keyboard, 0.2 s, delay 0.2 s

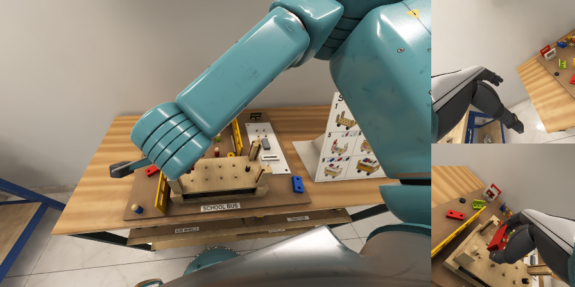R -72 319 215, 0 100 2, -9 -2 100, 51, tips 16 14 124, 24 80 126, 7 80 125. L -444 90 132, 0 100 0, 28 0 -96, 96, tips 15 12 123, 21 -106 124, 4 -106 125. Base. Head -16 50. Camera 482, 0 77 64, 100 0 0

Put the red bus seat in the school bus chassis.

R> f13 x15
